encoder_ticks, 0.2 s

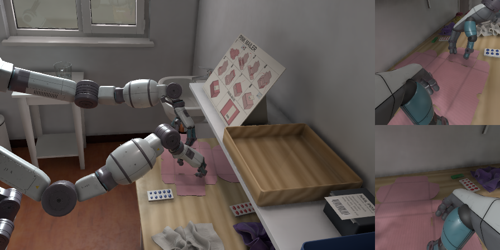R joints 85 21 -28 73 30 -80 62, 985 -181 839, 7 46 -88, 84 -51 -20, 66, tips 21 15 153, 30 101 154, 6 101 154. L joints 100 8 -34 41 62 -80 -21, 977 38 832, -28 -14 -95, -72 68 11, 70, tips 21 -13 153, 30 -103 155, 6 -103 154. Torso joints 347. Base. Camera 651 -1282 1746, 23 83 -51, 97 -22 8
3016,2285,1727,2884,2391,1132,2752,66,21,15,153,30,101,154,6,101,154,3189,2140,1659,2514,2752,1141,1804,70,21,-13,153,30,-103,155,6,-103,154,347,0,0,2048

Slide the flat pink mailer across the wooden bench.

3001,2283,1726,2880,2381,1154,2753,66,22,15,153,30,101,154,6,101,154,3176,2139,1659,2511,2746,1159,1794,70,21,-13,153,30,-103,155,6,-104,154,347,0,0,2048
